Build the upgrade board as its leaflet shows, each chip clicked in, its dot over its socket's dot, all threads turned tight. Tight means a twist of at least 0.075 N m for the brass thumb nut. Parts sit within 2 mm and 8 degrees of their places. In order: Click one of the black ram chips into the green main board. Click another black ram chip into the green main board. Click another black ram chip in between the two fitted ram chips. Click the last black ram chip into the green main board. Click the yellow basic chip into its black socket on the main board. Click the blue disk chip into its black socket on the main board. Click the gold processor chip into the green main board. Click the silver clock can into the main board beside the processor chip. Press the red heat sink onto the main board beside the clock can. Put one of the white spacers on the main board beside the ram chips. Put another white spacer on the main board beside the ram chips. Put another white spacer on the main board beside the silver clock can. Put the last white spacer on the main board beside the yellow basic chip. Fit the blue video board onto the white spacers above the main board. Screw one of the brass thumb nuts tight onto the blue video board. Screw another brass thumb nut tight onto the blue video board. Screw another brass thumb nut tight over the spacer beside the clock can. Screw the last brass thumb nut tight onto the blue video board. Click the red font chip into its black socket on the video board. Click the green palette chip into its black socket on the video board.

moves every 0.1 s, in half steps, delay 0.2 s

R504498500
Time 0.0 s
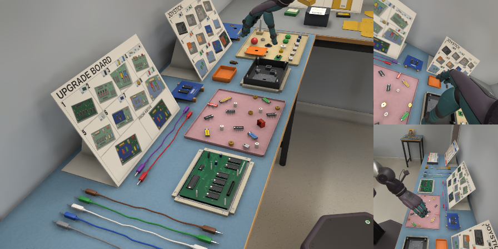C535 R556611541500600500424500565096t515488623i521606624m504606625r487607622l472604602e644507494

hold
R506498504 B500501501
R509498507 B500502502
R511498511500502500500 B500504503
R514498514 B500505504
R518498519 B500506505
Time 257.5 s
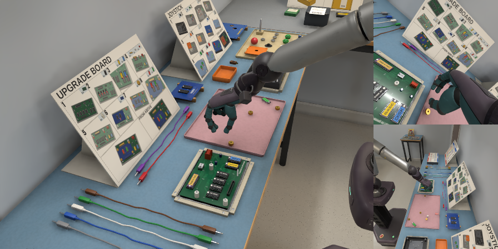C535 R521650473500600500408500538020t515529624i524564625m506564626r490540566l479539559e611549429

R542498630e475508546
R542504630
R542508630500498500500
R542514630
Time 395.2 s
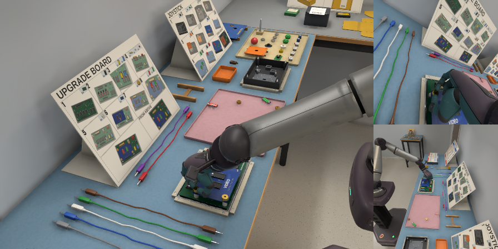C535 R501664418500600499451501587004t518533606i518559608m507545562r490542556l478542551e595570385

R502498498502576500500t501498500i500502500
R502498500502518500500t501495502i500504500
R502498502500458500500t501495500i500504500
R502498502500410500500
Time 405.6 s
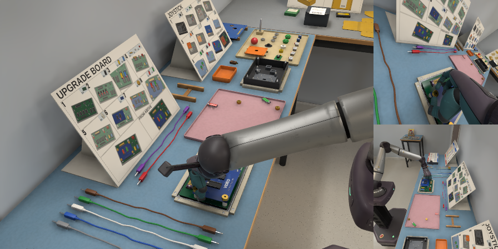C535 R501664418501600500452500588011t517528606i518565608m506544565r490543556l478541551e593573383

R500498500498374502500m500500506r500498507l501498506
R502498500498386502500m500501505
R500494500498400502500r500499505l501500504e493450647
R500494500498412504500r500500502l500500502
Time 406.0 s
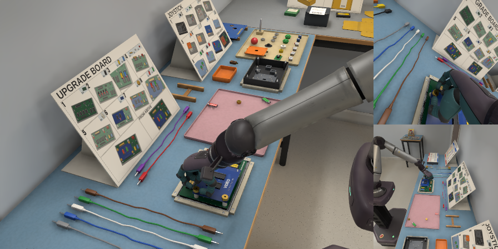C535 R501665418502600500407502536010t518529606i517565608m506543573r490540564l479539557e597559402

R498492500498422504500r500500502l500500502e486480635
R498494500498428504500r500500501e484490633
R498494500498430502500
R500494500498426502500e480510635
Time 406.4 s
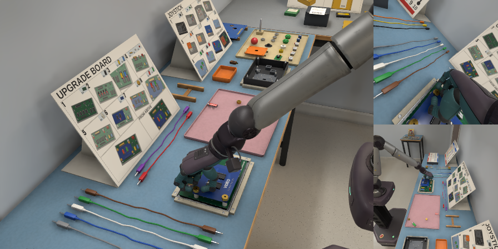C535 R501665418501600501400501493010t518529606i517565608m506543574r490540566l478539560e595555424

R500494502498424502500
R498494500498418502500t500504500i501495499e476530624
R498494498498402500500t500505500
R498494498496382500500i501495500
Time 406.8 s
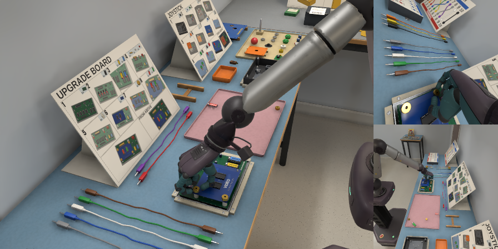C535 R501665418501600502412501452008t518531606i518563608m506543574r490540566l478539560e592557445

R498494500496366500500i500495500
R498494502496360500500t500497500i500495500
R498496502496374500500i500495500
R500498502498398500500t499501499i500499499
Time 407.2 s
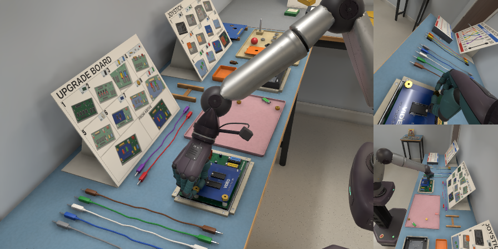C535 R500664417500600501457501410005t518531607i518559608m506543574r490540566l478539560e583569463

R504500504498454500500t500505498i501497497m500500499r500500498l501500499
R504500504500512500500t500508497i501495496m500500497r500500497l501500497
R504498504500570498500t500504498i501495497
R504498504500610498500t500502499i501496498m500500497r500500497l501500497
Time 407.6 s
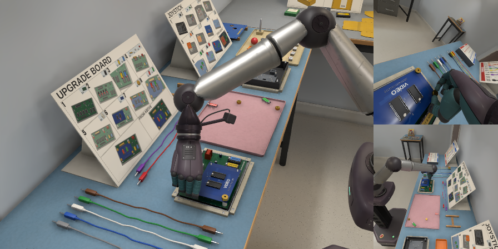C535 R500664417499600500493500400003t518533606i518558608m506544573r490540565l479539559e576576467

R504498504500632500500t501503499i501495498m500500497r500500497l501500497
R506500504500640500500i501494497m500500497
R506500504500628502500t501504498m500500497r500500497l500500498
R506500504500610502500t501505497i501493496m500500497r500500497l500500498
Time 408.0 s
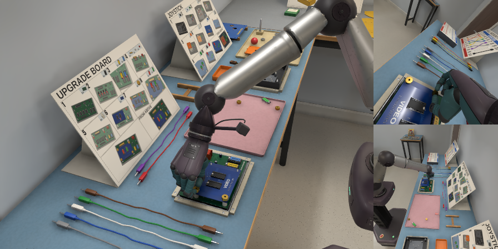C535 R500664417501600501435501424003t517533606i518559608m506544569r490540561l479539555e587564459

R506500504500594502500i501493497m500500497
R506500502500584502500m500500497r500501498l500501498e528472364
R506500502500578502500i501493497m500500497r500501498
R504500502500574502500e522494364
